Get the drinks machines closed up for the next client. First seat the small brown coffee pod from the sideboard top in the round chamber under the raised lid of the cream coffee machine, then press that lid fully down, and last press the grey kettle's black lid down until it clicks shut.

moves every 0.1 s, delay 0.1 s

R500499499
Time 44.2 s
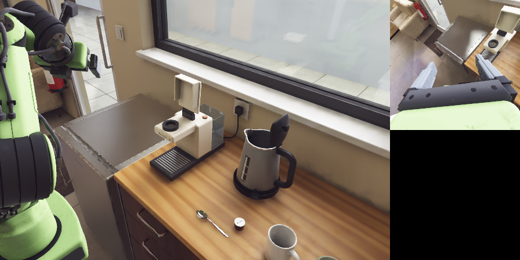C534 R429564413485562577599514508094e445558317

R507506498499503500500
R519517497498507500497
R529528496498511500500
R536534494497514500495
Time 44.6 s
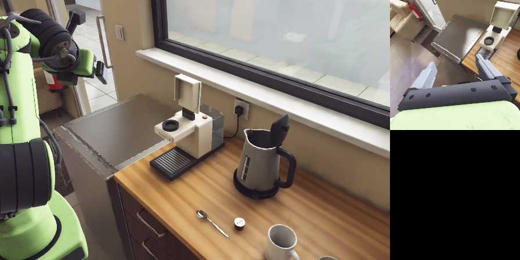C534 R435569412490564577599514501094e445559315

R540537493497515500500
R540537492496515501500e505513492
R540537493496515500500e506511495
R540538493496516500496e506510496
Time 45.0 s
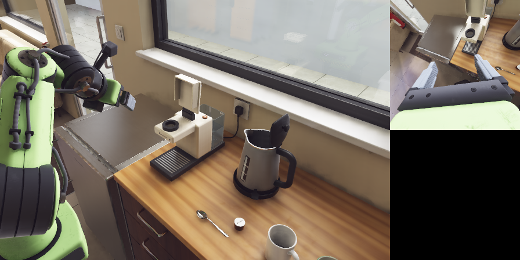C534 R452586409506567574597515479089e447565311

R540538493496516500500
R540537492496515500500
R540537492497516500500
R540537492497516500496e513511505
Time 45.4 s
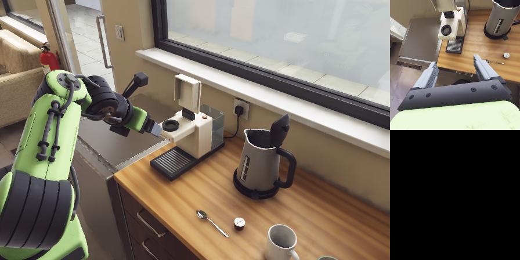C534 R470603406522571566589514456085e450569310

R540537492496516500500e515511509
R540537492496515500500e516512511
R539537492496515500500
R539537492496516499497e513506513
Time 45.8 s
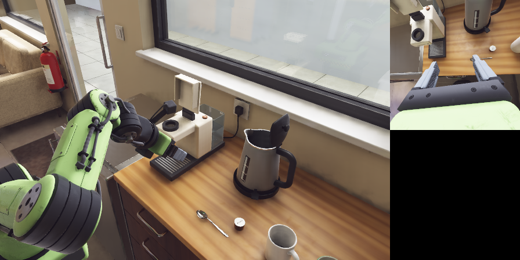C534 R488620402535575556577512437081e457574313

R539537492497516499500e512505514
R539536491497516500500e515511516
R539536491496516500500e517514519
R539537491496516500496e515510521
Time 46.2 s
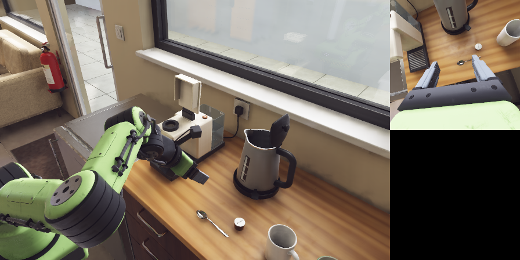C534 R505637399546578542560508420078e463579319

R539537492496516499500e516512523
R539536491496515499500
R537537492497514500500e515517524
R537537493497514500494e514517526
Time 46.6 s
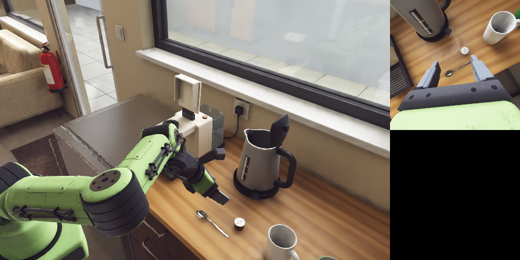C534 R522654395553581526540503409074e470586328

R535537497498511499500e513518527
R532537501498507499500e511518527
R525531502499504499500e508517521
R517522503e505512515
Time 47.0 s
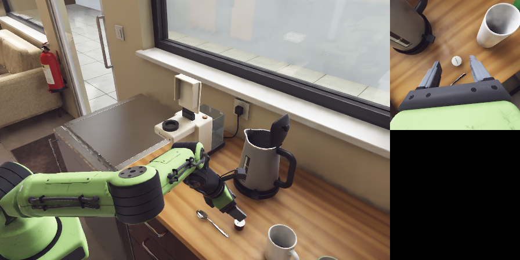C534 R537671394556582516527500404068e476593339

R510511502
R504503501501500499497
R500499500500500499497
hold
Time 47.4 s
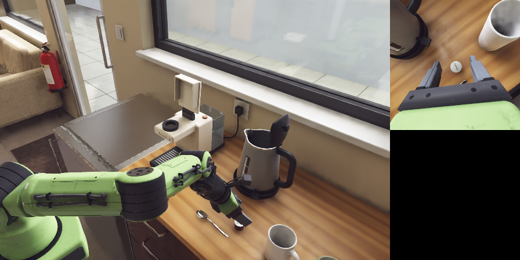C534 R541676395556581516527500404068e477597343

hold
hold
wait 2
R499497500
R498497500
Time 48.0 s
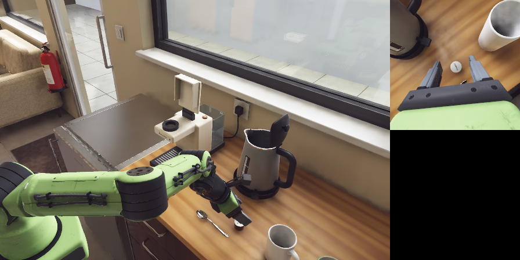C534 R541676395557581515527500404065e477597343

hold
hold
R499500500501500500496
R500506500
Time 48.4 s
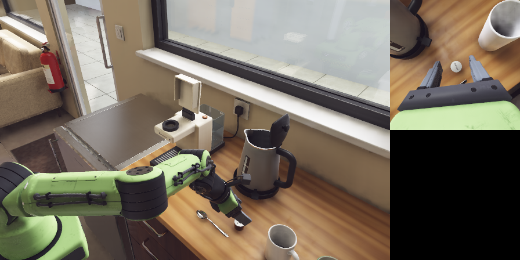C534 R541676395557581516527500404065e477597343

R501513501500500500493
R501519501e503510508
R500521501e503508510
R500517501e502508507
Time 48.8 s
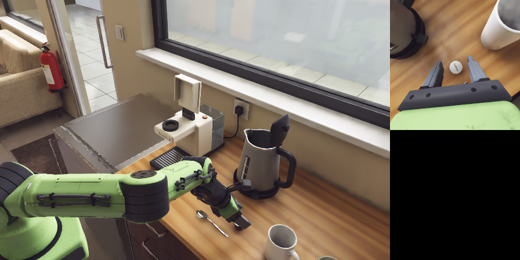C534 R541683395556581516527500404058e478600345

R499512500
hold
R498500499
hold
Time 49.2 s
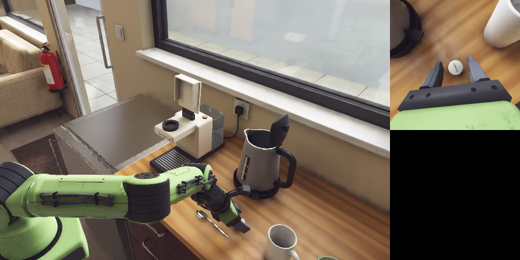C534 R541687396557581516527500404058e479603346

R499499500500500500470
hold
hold
hold
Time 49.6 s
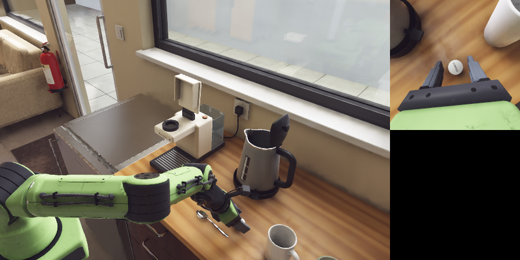C534 R541688396556581516527500404057e479603346

hold
hold
hold
hold
R499499499500500500494
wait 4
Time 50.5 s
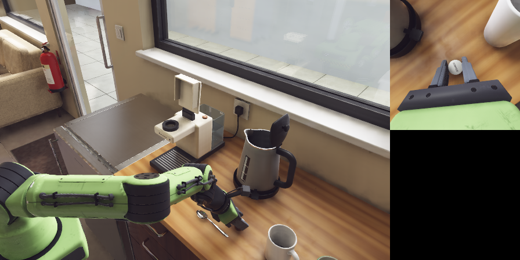C534 R541688395556581516527500404033e479603346

hold
R499489500
R498478502
R492469509500498500500
R484464517500496500500
R478464526500493500500
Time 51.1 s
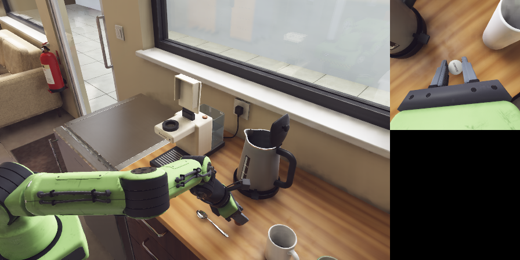C534 R540680397556581517528500404033e478598346

R474466531500492500500e494472512
R473467533500492500500
R473467532500491500500
R472468532500491500500
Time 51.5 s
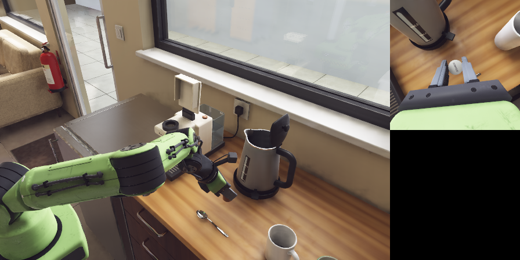C534 R530665410555581523538500408033e475586350

R472468532500491500500
R472468533500491501500
R473467532500492501500
R473467532500492500500
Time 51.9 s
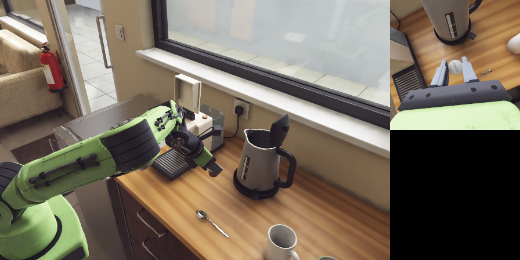C534 R518651424551581530551500414033e472576357

R472468532500491500500
R472469532500491500500
R472470533500491500500
R470474535500491500500e486485523
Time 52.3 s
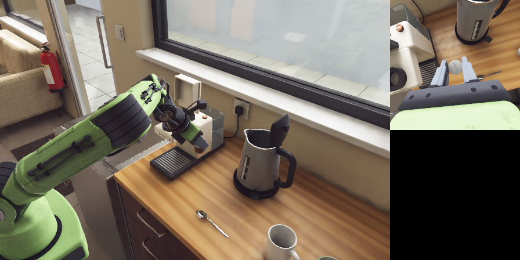C534 R507638439546581536561500421033e467568364

R469479536500490500500e486488525
R467486538500490500500
R467492539500490500500
R468496537501490500500
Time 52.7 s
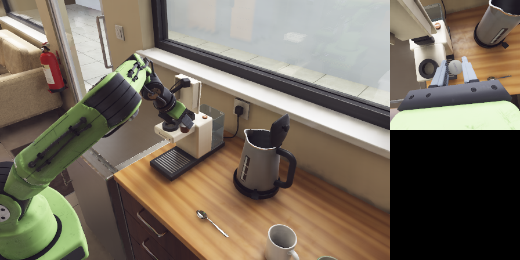C534 R493629455540581542572500431033e461563375

R470499533501490500500
R479504523501493500500
R489507512500497500500
R495505504
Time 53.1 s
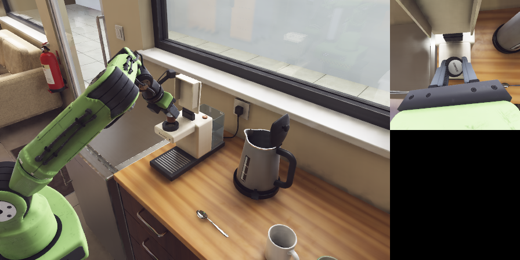C534 R481629470534581547581500441033e458565386

hold
hold
hold
hold
hold
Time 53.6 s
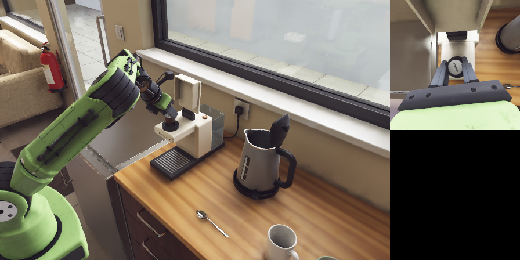C534 R480631471534581548581500442033e458566387

R501499498
hold
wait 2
R500506499
R500513499
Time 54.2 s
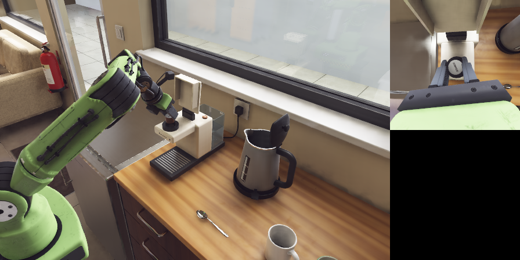C534 R480631471534581548581500442033e458566387

R500514499
R500511499
R500506499
R499502498500499500517
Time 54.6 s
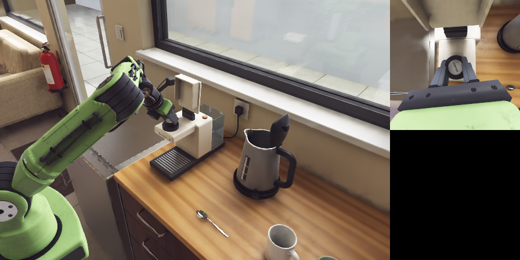C534 R481637471534581548581500442033e460569388

R499499498
hold
hold
hold
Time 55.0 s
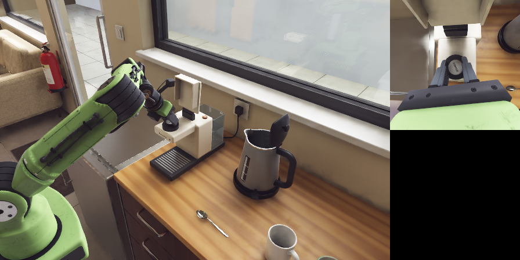C534 R480638471534581548582500442033e461570388

hold
hold
hold
R500489499
R500478499501500500490
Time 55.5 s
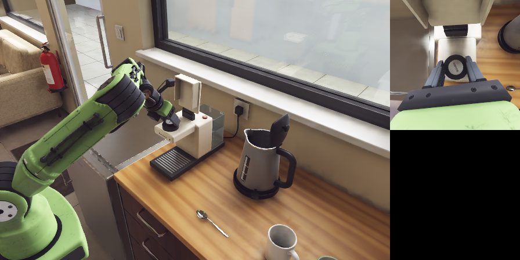C534 R480638471534581548582500442050e461570388

R502465500503500498500
R504456502505500496476
R505450504508499495500
R507448505510499494466
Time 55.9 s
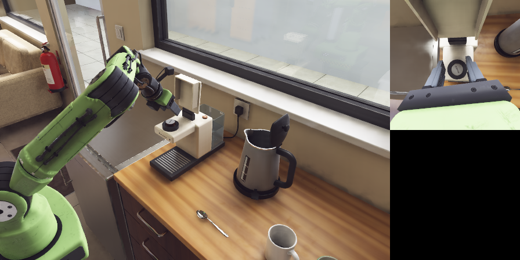C534 R481624472536578551582500442045e457564385

R508448507510499493500
R510449510510499493490e490486492
R517458518510498493500e494494501
R526468526510498493500
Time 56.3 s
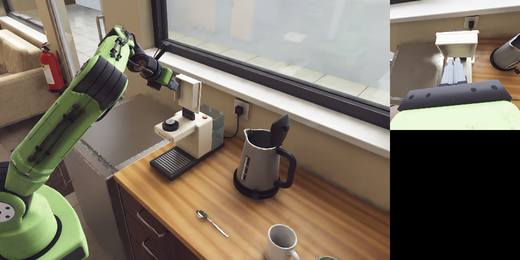C534 R485602476542566562583500444002e453557381

R532483532509499495500
R535496534507500496500
R531507530506500496500
R524513524505499496500
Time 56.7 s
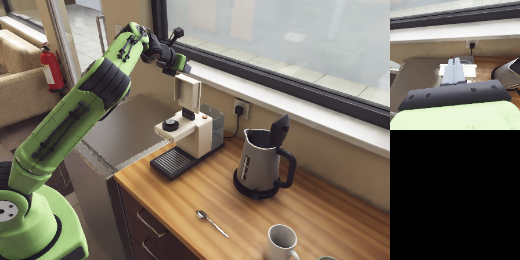C534 R498593489545555570584501446002e454562389

R514516513
R505516503
R500510499
hold
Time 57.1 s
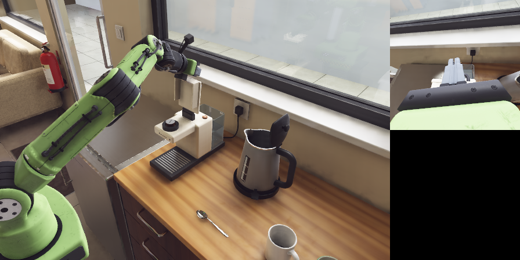C534 R505600496547550573584500446002e457570395

hold
hold
hold
R493500491498500502500
R485500484495500503500
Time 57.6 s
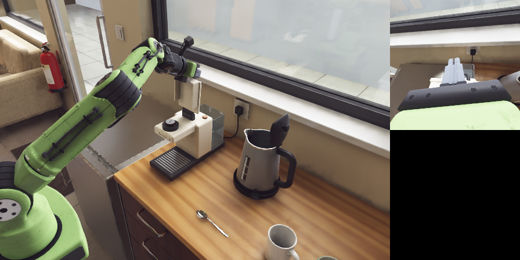C534 R505601496547550573584500446002e457570395

R479500476492501505500
R474502472488500508500
R471506469486500509500e487481495
R470510468485500509500e487483495
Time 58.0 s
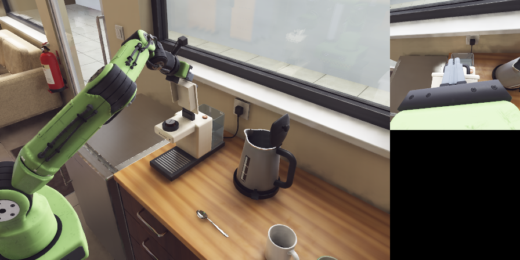C534 R497602488542562566584500446002e455564391

R471516469487500508500e493488493
R472521471490500507500
R476523474493500505500
R479524477496500503500
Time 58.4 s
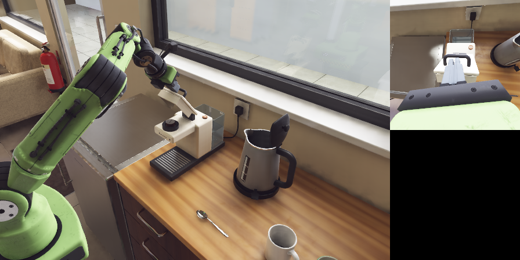C534 R484609475535577554584500446002e452559386

R483524481
R487523485
R490521489
R493519492
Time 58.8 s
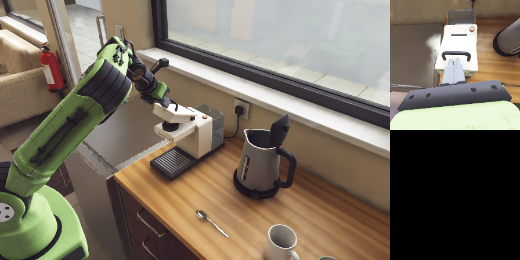C534 R476619467533579551584500446002e456560380

R494516494499499500500
R496513494
R497511495
R498510496
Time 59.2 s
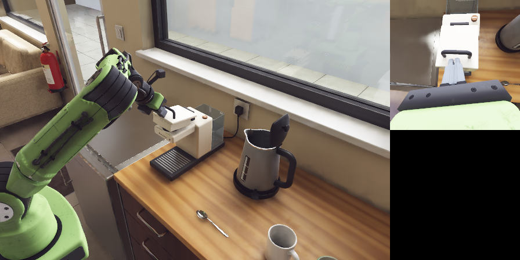C534 R474627465533580551584500446002e459562379

R498506497
R499503498
R499501499
R500501499
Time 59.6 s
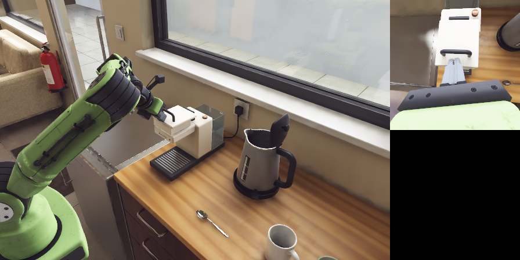C534 R473631464533580551584500446002e460564379

R500501498
R500502498
hold
R499501499
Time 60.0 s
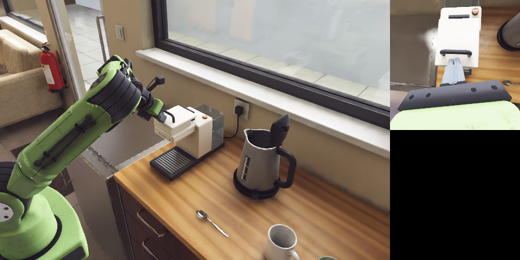C534 R473632464532580551584500446002e460564380

hold
hold
R496491495
R497482490500501500500
R514478484502504499500
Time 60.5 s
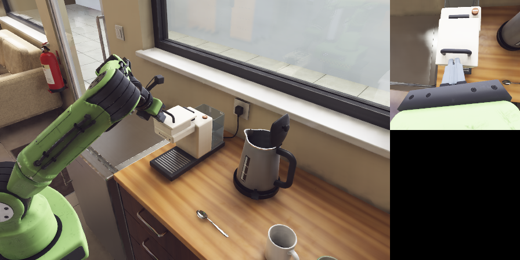C534 R473630463533580551584500446002e460564379

R533480479503506498500
R546484477503507497500
R551488477503508497500
R552490478503508496500
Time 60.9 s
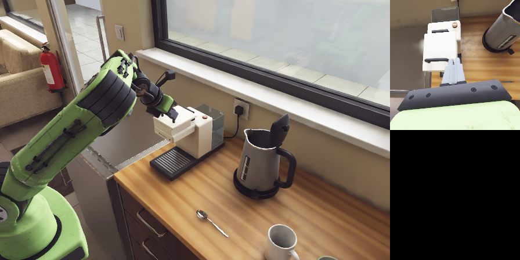C534 R488622454540577550579499439002e460560370

R552490478503508496500
R551489477504509496500
R551489477504509496500
R551489477503508496500
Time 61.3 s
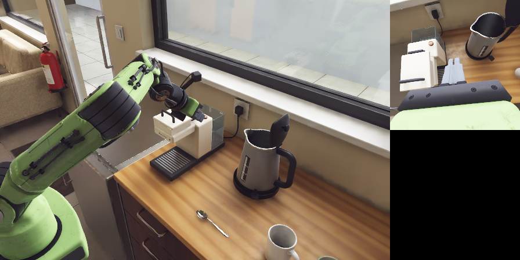C534 R510618445550572548570498429002e463563362

R551489478503508496500
R551489478504509496500
R551489477504509495500
R551489477503508495500
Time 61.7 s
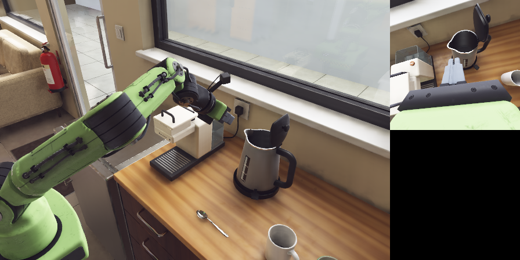C534 R533614435560567544561498421002e466566359

R550490478503508496500
R550490480504508496500
R549493483504508496500
R544500491503508496500
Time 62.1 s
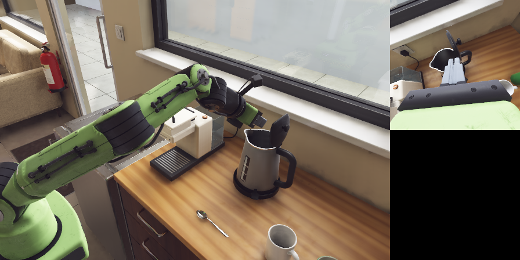C534 R556610425568561540551499414002e469572361

R538508500503507496500
R529512506502506497500e501528544
R519510508501504498500
R508503506501502498500
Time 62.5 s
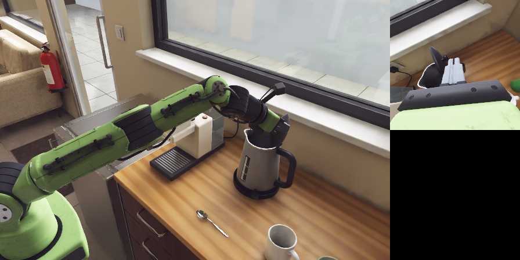C534 R572615425574557535542500409002e471582377

hold
R498498499500500499500
hold
hold
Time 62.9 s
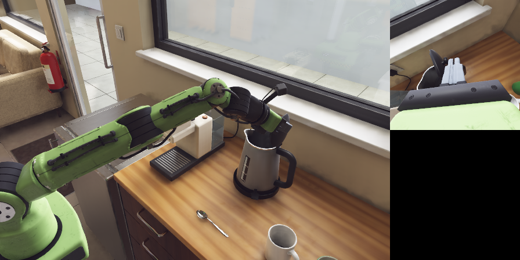C534 R573615426575556534542500409002e471587384

hold
hold
R497499499
R497499500
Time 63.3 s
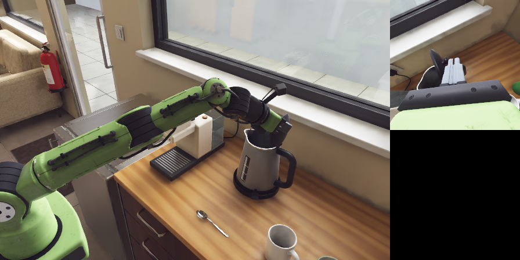C534 R573615426575556534542500409002e471587384

hold
hold
R497499499
hold
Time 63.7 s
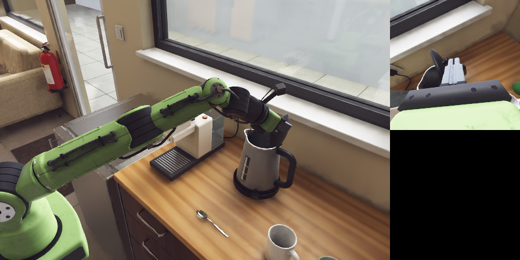C534 R573615427575556534542500409002e471587384

R495499501
R490501508500500501500
R485502513499500502500
R480503518499500503500
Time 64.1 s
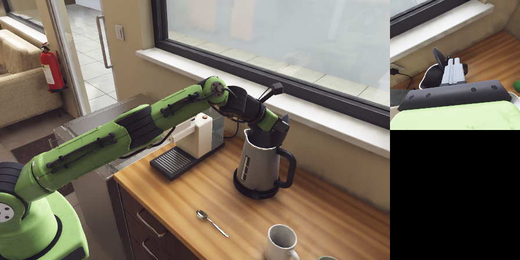C534 R570616429575557534541500409002e471585382

R478506520498500504500
R477510521497500505500
R478515520497500506500
R481519518497500507500
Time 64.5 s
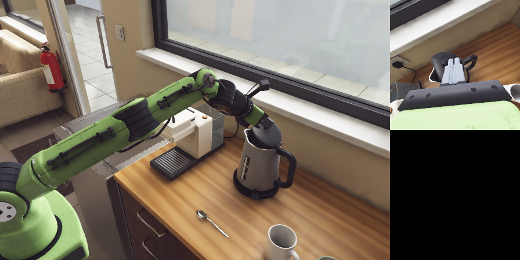C534 R562620438571563532542500409002e468584387

R484521514497500506500e491513525
R487521511498500505500e496510513
R491519505498500504500e498509508
R494517503499500503500e499511507
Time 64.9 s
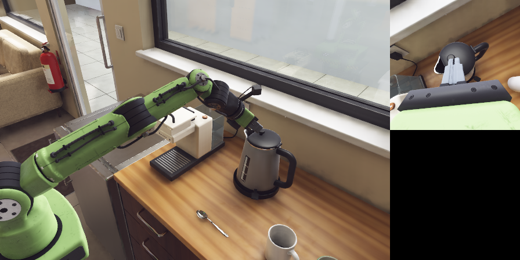C534 R556629445565570530542500409002e465588397

R495515502e500509504
R497510500500500501500e501504500
R498506498e501500497
R498506498e502499495
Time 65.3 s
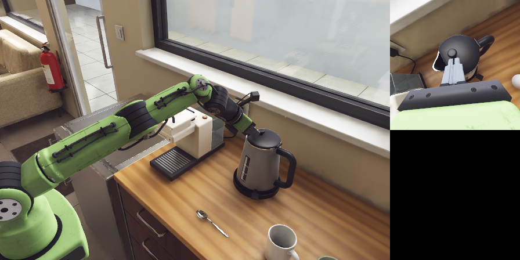C534 R555635446563572529542500409002e465591398

R498503499500500500500e502500497
hold
hold
R495494497500500500518
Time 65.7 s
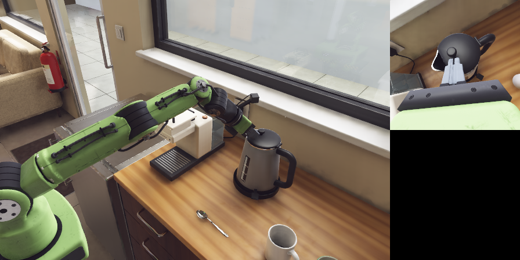C534 R555636446563572529541500409002e466591396

R490487494500500501540
R482480490499500502540
R473478486498500504540
R465478483497500505540
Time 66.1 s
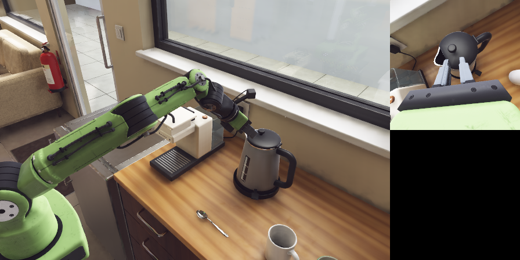C534 R549631443562573528541500409031e466583390

R462480481497500506540
R464482482497500507540e491472478
R467485484497500507527e489475484
R474489487498500505500
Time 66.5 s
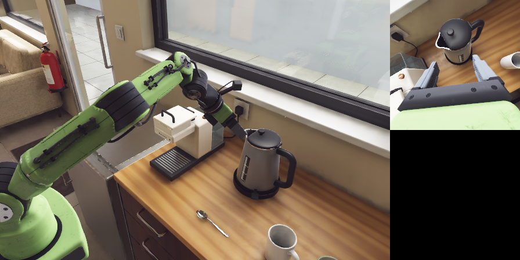C534 R534623436556579525541500409088e464570378

R482492491499500503500
R490495495499500502500
R496498498
hold
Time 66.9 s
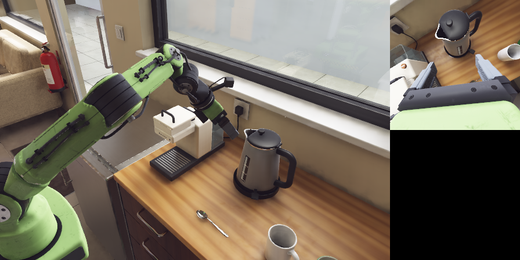C534 R528620433553582524541500409094e462564374

hold
hold
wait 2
R500498499
hold
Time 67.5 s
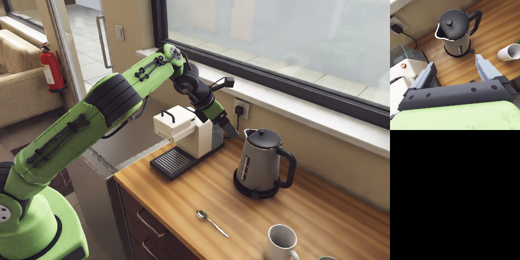C534 R528620433552582523541500409094e462564374

hold
hold
hold
hold
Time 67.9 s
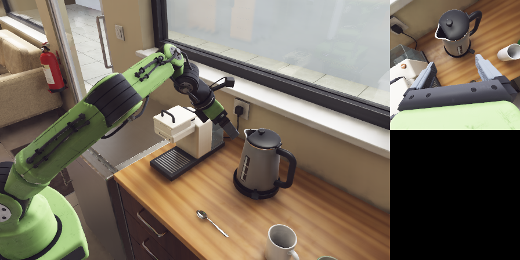C534 R528620433552582523541500409094e462564374

hold
hold
hold
hold
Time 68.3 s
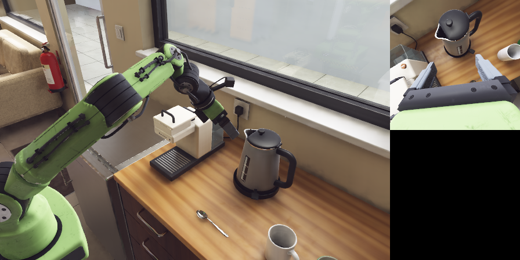C534 R528620433552582524541500409094e462564374

done
